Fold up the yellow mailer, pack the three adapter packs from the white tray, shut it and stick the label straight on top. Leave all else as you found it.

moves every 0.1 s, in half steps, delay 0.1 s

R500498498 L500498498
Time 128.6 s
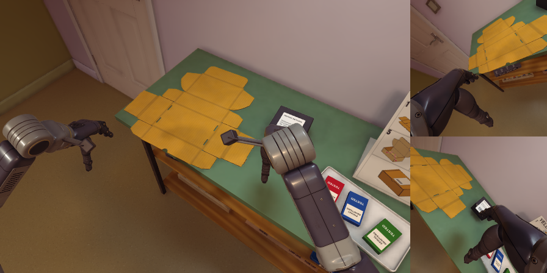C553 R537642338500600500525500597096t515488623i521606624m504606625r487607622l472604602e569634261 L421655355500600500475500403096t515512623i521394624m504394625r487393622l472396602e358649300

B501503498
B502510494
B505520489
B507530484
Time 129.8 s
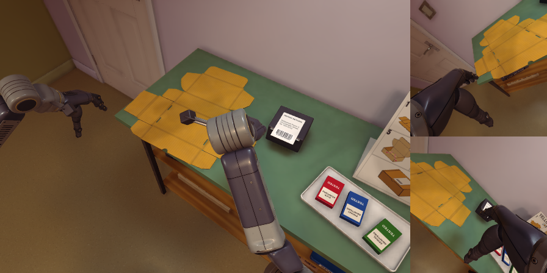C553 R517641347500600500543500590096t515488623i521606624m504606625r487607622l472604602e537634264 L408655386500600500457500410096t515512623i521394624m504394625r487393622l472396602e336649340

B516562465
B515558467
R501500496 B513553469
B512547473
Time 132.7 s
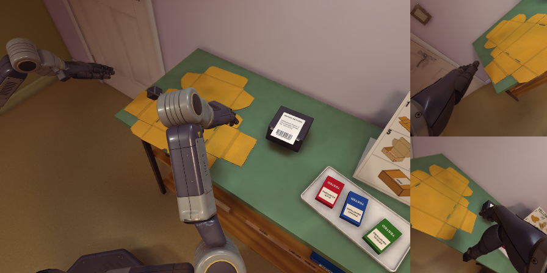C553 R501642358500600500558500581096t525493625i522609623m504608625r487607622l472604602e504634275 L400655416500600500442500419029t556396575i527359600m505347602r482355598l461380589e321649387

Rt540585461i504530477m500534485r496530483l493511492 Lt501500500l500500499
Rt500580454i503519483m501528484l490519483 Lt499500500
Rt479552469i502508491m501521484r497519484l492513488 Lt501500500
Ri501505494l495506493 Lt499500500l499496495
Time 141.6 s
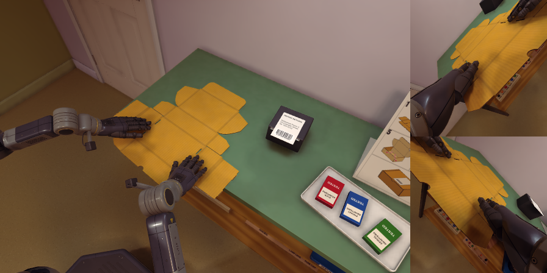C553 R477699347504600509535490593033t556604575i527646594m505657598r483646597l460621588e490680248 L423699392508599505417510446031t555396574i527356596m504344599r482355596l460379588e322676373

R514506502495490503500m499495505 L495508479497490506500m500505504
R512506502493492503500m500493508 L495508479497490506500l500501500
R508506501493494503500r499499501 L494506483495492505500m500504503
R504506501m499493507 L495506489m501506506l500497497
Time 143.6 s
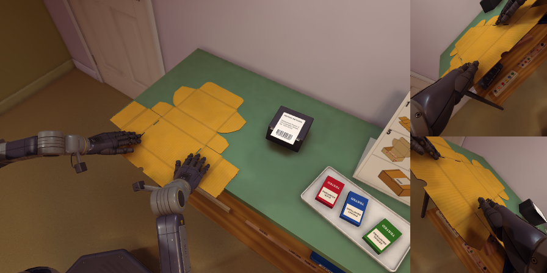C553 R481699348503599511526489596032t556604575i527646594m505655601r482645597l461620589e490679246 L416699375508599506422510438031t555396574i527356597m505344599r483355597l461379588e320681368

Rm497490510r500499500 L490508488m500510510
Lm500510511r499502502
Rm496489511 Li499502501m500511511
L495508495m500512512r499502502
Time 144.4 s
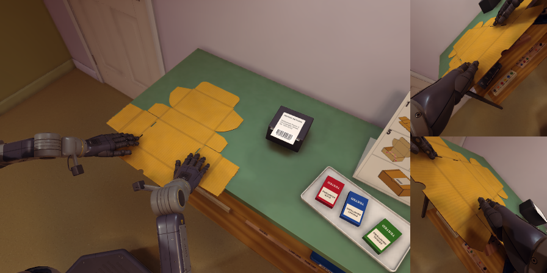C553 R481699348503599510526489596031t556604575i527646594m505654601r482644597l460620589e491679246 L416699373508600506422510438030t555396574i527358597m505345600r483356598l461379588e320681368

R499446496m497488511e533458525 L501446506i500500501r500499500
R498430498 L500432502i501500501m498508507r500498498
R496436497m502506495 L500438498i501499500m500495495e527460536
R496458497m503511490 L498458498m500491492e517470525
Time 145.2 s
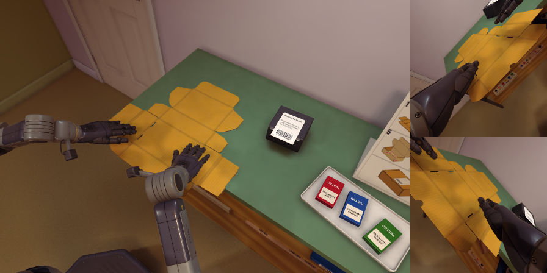C553 R481683347502600507527493596031t556604575i527646594m504653602r482644597l460620588e498669253 L416683375505600504422507438029t555396574i527356597m504348604r483360604l461380588e327672378

hold
hold
Ll499498497
R498500498
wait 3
Lt509506503i499504504m500502501r500501500
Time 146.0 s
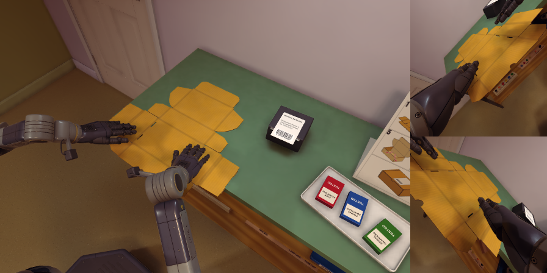C553 R481683347502600507527493596031t556604575i527646594m504654602r482644597l460620588e498669253 L416683375505600504422507438030t555396574i527356597m504347602r483358601l461380588e327672378

Lt523529518i499514514m501511510r501518512l500504503
Lt517559536i498522519m502527518r503567515l505536516
Lt484583545i498529520m502534517r506594482l514571500
Lt442584533m501531513r506573454l516572469
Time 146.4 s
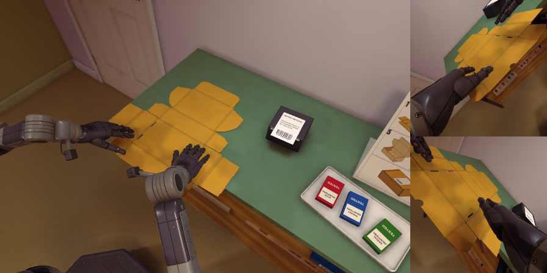C553 R481683347502600507527493596031t556604575i527646594m504654602r482644597l460620588e498669253 L416683375505600504422507438061t573452610i525379617m506373620r487428615l472420605e327672378

Lt445559513i499514507m500520505r504532451l506542458
Lt469528501i499507503r501506475l506510473
Lt491513497l504500492
Lt494506498l502499495
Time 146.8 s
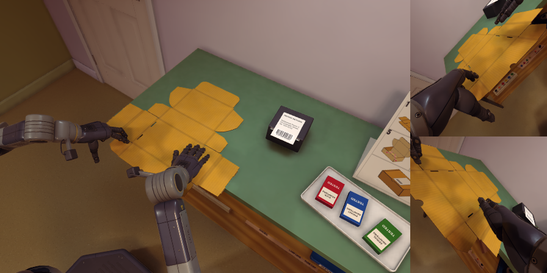C553 R481683347502600507527493596031t556604575i527646594m504654602r482644597l460620588e498669253 L416683375505600504422507438096t520509624i524394624m506393625r490460567l478462564e327672378

Lr500500499
Rt505497502i500497504m500499501
Rt521476514i499487514m501491508r501486512l500501499
Rt519447533i498478520m502480516r503441523l503473515
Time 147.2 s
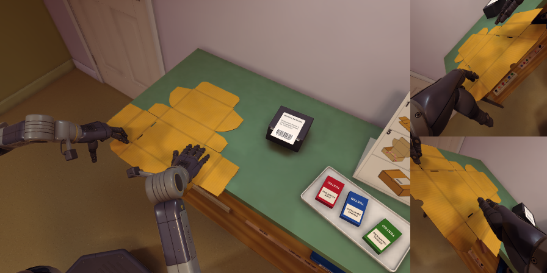C553 R481683347502600507527493596034t563598579i527641600m504651605r482641601l460620588e498669253 L416683375505600504422507438096t515512623i523394624m506393625r490460566l479461560e327672378

Rt492421544i497471522m502466519r506406496l513433507
Rt447410535i498473516m501466514r507418459l517424477
Rt443436517m501477507r508458448l511451456
Rt464465501m500488502r502491470l507485469
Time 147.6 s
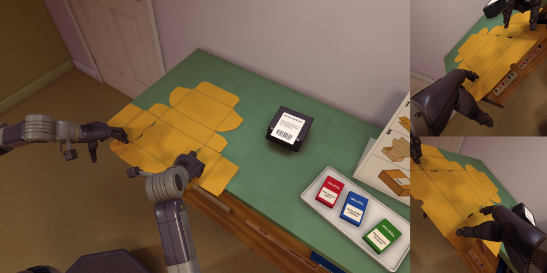C553 R481683347502600507527493596094t532501626i524608623m506612625r490541577l475539574e498669253 L416683375505600504422507438096t515513623i523394624m506393625r490460566l479461560e327672378

Rt489486497l504499489
Rt493494498m500497500r500500497l502500496
hold
R498498502500498500500t496502500i500495501m500497500r500500499l500501497 L500498500500500498500
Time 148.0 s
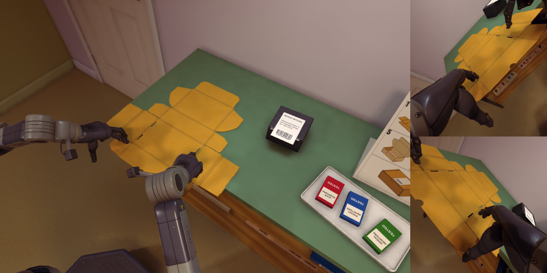C553 R481683347502600507527493596096t518488623i524607624m506607625r490540567l479538561e498669253 L416683375505600504422507438096t515513623i523394624m506393625r490460566l479461560e327672378

R499500532498484502500t499504501i500491502m500495500 L522492499510496485500
R500502571496466501500t500505501m500495500 L549484497524490471500
R500504599495452503500t500506501m500495500 L566480493532486460500
R500502613495444503500m500499500 L568480490535486454500e533536480
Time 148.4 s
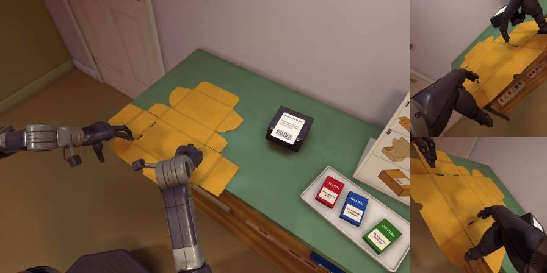C553 R481684358500600504510496599092t515492624i524598626m506601625r490540566l478539559e499666259 L424681375519597516427525436096t515513623i523394624m506393625r490460566l479461560e330674377

R500502615495444503500t500515502i499493501m500494501r500500498l501500499 L549488485532488458500e516540472
R499502609495446503500t500503500i500499500m500498500r500500499l501500500 L523502479527488464500e495544461
R498504583497458504500t500498499i500502499m500499500r500500501 L505520477525488467500e477544452
R497506550500476502500i500503499m500500499r500500501l500500501 L500534472523490469500e468538453
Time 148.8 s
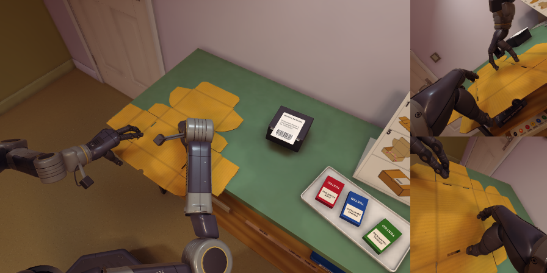C553 R480685381496600498470500595080t515502625i524595626m506597625r490540565l479539559e498658282 L434680372543581539446558439096t515513623i523394624m506393625r490460566l479461560e334683371

R499514520502490500500 L507530481518492474500
R499522504 L518516499513494480500
R502530498 L524506514510496485500
R500536498500500500500 L525504522508496489500
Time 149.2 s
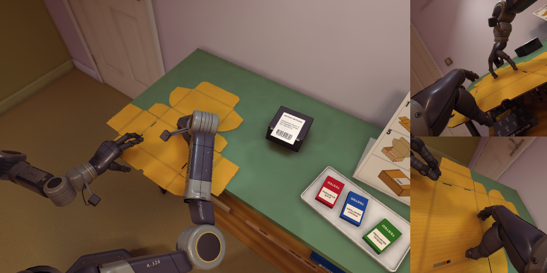C553 R480689386495600499462499593085t515497624i524597625m506596624r490540566l479539560e494658289 L438685371554566552462574445096t515513623i523394624m506393625r490460566l479461560e330690363

R501532496m500501501 L518496519503496492500
Rm500502502 L508488511
L505472511498498500500t501496501
Rt500501501 L505452511494498501500t501493502
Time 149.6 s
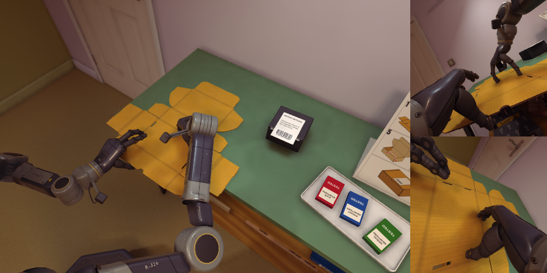C553 R480689386496600500462498593086t515496624i524597625m506596624r490540566l479539560e494658289 L440682373555564553465576445096t515518621i523394624m506393625r490460566l479461560e333691363

Rt500501501m500503502 L508444515492498501500t501491503
Rm501504502 L513444524490500503500e537488523
L521452535485500504500t501493502e542476534
Rm501505502 L530464545481502507500e543468538
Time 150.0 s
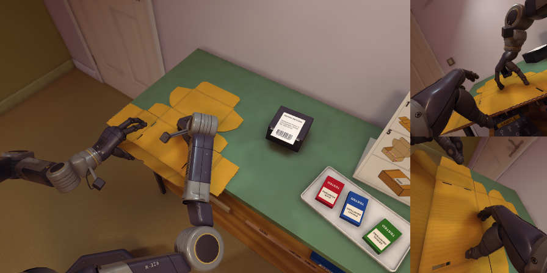C553 R480689387496600500463498593085t515496625i524597625m506595625r490540566l479539560e494658289 L442672377554568549465571439096t515515622i523394624m506393625r490460566l479461560e338690365

Rt500501500m500506502 L537480554477504509500t500492502e539464538
L542492562472504510500t500492502e533460537
Rt499501500m500506502 L542508562472504510500e528464530
Rm500507502 L537522554474504510500e521470523
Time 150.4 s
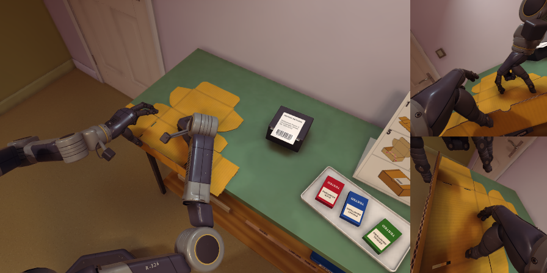C553 R480689386496600501463498593085t515496625i524597625m506596625r490540566l479539560e494658289 L451670390549581531457553427096t515512623i523394624m506393625r490460566l479461560e348681375

L532534545476504511500
L529544538480504513500t500496500
Rm500508501 L520538527486502510500
Lt500498500
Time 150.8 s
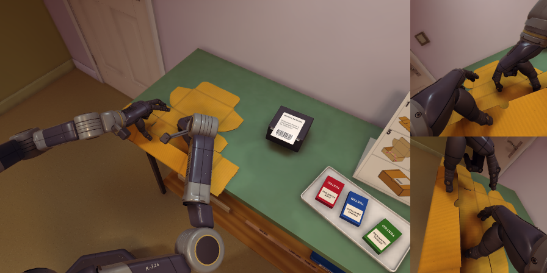C553 R480689386495600501463497593085t515497625i524597625m506596626r490540566l479539560e494658289 L456676396543589517451538421096t516510623i523394624m506393625r490460566l479461560e351677377

L497496495499508508500
L486474482499520518500
Rm501509500 L478464483492532525500
Rm500509500 L477466495480538529500
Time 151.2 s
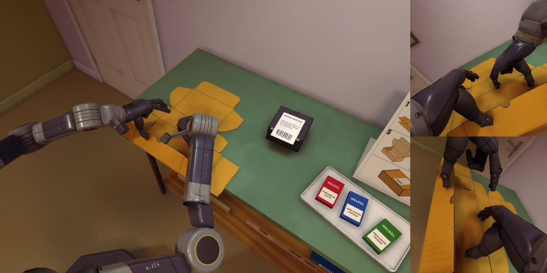C553 R480689386495600501463498593085t516497625i524597625m506596626r490540566l479539560e494658289 L453672393533594507437527428096t516510623i523394624m506393625r490460566l479461560e351670382

L471476516466536525500t498498500
Rm500509500 L464490537453530518500
R501520496t498500500 L454500566444522508500t499502500e482480510
R499504496496502501500m500510500 L447504591439514499500t500504500e487484506
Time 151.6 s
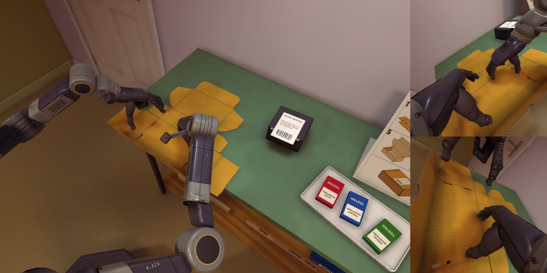C553 R480689386496600500463498593085t515497625i524597625m506597625r490540566l479539560e494658289 L445669400518594470420496441096t515509623i523394624m506393625r490460566l479461560e349662386

R490488497496510499500 L439506602444508494500e493484505
R479476493496518497500t500499499 L433508604451502491500e501476508
R464470487499530494500t501499500m500497500 L436504592461496492500
R448478482501544492500m500493500 L449504572470496496500
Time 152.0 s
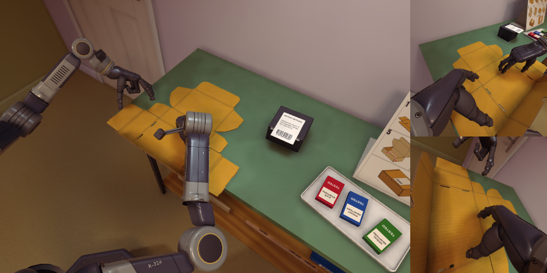C553 R476685385497600499476501597090t514496624i524597625m506605625r490540566l479539560e496657287 L432670421522574437418479447096t515512623i523394624m506393625r490460566l479461560e349657388

R442492482501550490500t501500500m500493500e504490499 L470504542482498497500
R444504482501548492500e498490512 L488504516
R459506488501534494500m500498500e494496515 L498502502
R481504493500516498500e497498508
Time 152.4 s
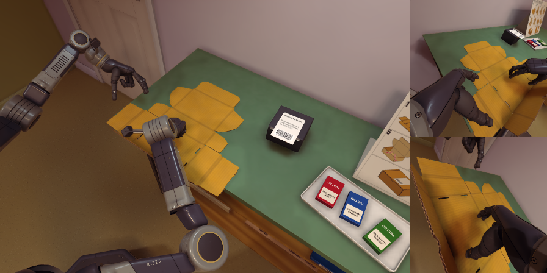C553 R465685382504600500509500600086t515497624i524597625m506598625r490540566l479539560e496655288 L428670427523568431418476449096t515512623i523394624m506393625r490460566l479461560e351653389

Re497500504
hold
hold
hold
hold
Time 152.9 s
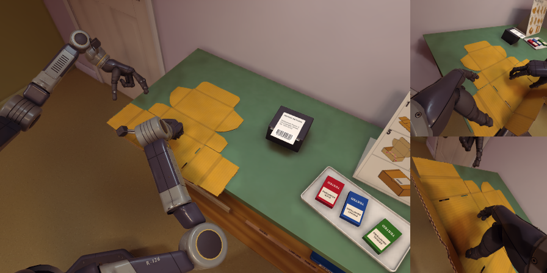C553 R465685382504600500510500599086t515497624i524597625m506598625r490540566l479539560e496655288 L428670427523569431418476448096t515512623i523394624m506393625r490460566l479461560e351653389

R500498498 L499498494
hold
hold
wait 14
R500512498t500495500i500505500m500505500 L494504499498496498500t500493501i500508501m500506500
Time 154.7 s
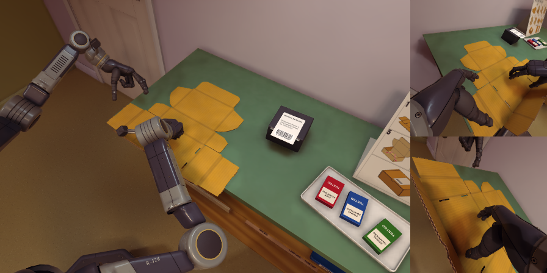C553 R465685382504600500510500599086t515497624i524597625m506598625r490540566l479539560e496655288 L428670427523569431418476448096t515512623i523394624m506393625r490460566l479461560e351653389

R500524498 L492508501497494493500
R500530498 L490508503497494493500t500495501m500506500
R500526498502502500500i500501500m500501500 L492508503497492493500m500504500
R499520496505502497500 L492508503497492493500
